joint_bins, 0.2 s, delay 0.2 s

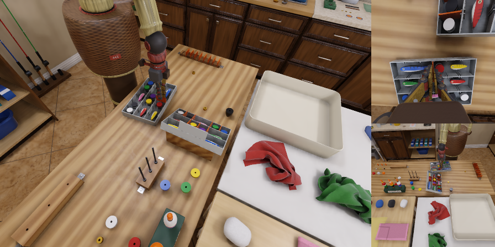R joints -16 26 48 86 0 21 -28, 526 140 71, 0 0 -100, 70 -72 0, 2. Torso joints 419. Base. Camera 1139 -46 707, -52 29 -81, 43 90 5

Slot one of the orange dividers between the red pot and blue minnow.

128 130 128 127 128 127 128 0 128 128 128 128
